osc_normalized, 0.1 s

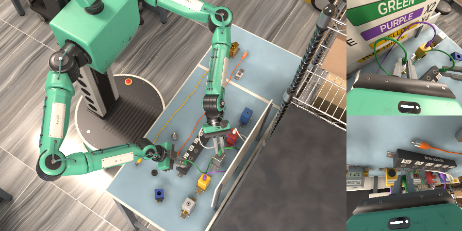R 626 -244 78, 62 35 -70, -50 87 -1, 13. L 736 -125 126, 51 -52 -69, -72 -70 0, 13. Base. Camera 953 -734 1759, -26 35 -90, 84 55 -3

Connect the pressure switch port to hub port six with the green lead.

[0.001, -0.002, -0.008, 0.000, 0.000, 0.000, 0.99, 0.001, 0.006, -0.014, 0.000, 0.000, 0.000, 1.00, 0.000, 0.000, 0.000]
